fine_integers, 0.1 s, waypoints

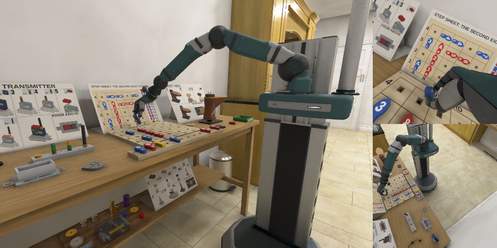R 368 -678 64, 31 0 -95, 0 -100 0, 5, tips 15 32 124, 15 60 125, 7 44 64. Base. Camera 947 215 250, -72 -66 -21, -67 74 1
36789,-67819,6397,30996,11,4903,503,1524,3237,12420,1550,6048,12525,684,4433,6365,0,0,0

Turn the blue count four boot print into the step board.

36569,-67987,6284,30971,-46,4936,0,1620,4289,12125,1724,5045,12227,674,4430,6421,50,0,1
